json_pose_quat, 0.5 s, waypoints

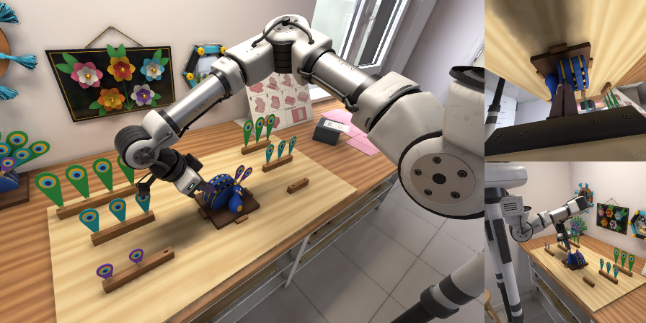R 618 154 116, 0 -64 -77, 100 -1 1, 1. Base. Camera 235 367 527, 61 -52 -59, -60 -80 8
{"arm": {"position": [0.618, 0.154, 0.116], "rotation": [0.243, 0.668, 0.662, -0.237], "gripper": 0.001}, "base": [0.000, 0.000, 0.000]}

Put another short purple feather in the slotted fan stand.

{"arm": {"position": [0.618, 0.153, 0.115], "rotation": [0.243, 0.668, 0.662, -0.238], "gripper": 0.020}}
